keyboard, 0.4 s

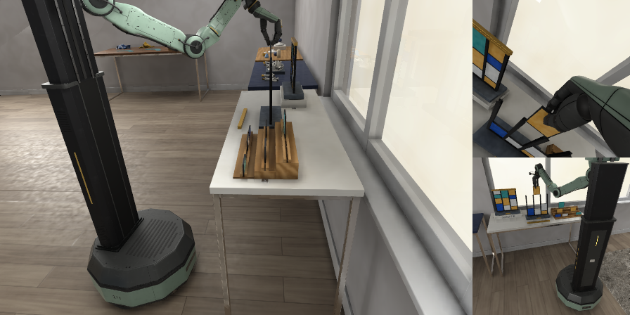R 162 173 1559, 5 100 -1, 100 -5 -5, 0, tips 20 47 149, 28 67 150, 6 66 149, -16 66 145. Base. Camera 1381, -2 46 89, 100 5 0

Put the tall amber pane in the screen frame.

> f40 x1
